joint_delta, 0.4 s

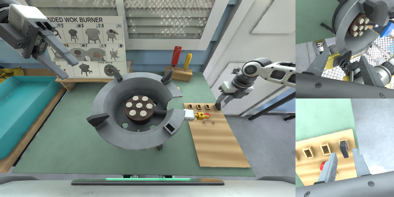R joints 86 69 -105 93 88 -72 24, 430 -403 71, 0 0 -100, -1 -100 0, 32. L joints 105 68 -89 101 141 -96 35, 350 225 333, -33 -59 -74, 0 -78 63, 62. Torso joints 419. Base. Head 0 52. Camera 115 0 497, 62 0 -79, 0 -100 0

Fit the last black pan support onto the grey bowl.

R495497499500497507501500 B500500500 E501499
